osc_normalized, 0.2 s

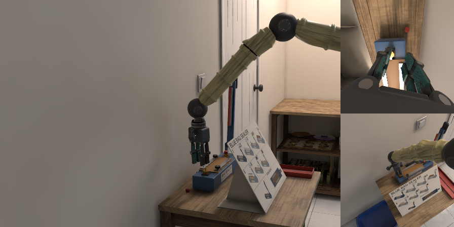R 824 -603 132, -5 -2 -100, 46 -89 0, 36. Base. Camera 1432 1054 691, -27 -94 -19, -96 28 -3

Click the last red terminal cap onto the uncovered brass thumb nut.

[0.248, 0.174, -0.105, 0.012, -0.018, -0.057, 0.36, 0.000, 0.000, 0.000]
